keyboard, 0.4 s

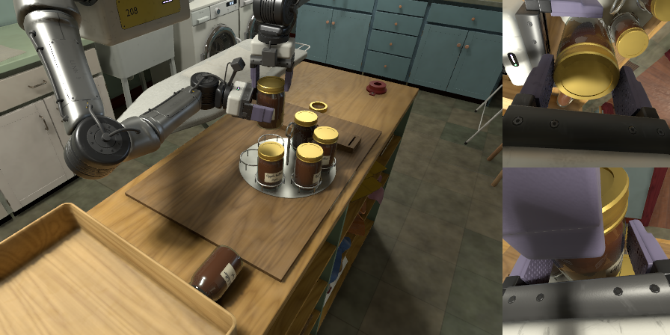R 49 426 790, 98 15 -15, -16 0 -99, 88. L 50 361 787, 0 100 0, 97 0 -25, 69. Base. Camera 658, 0 62 78, 100 0 0

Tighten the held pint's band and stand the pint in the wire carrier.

R> a22 s1 L> d19 s3 q5 x12
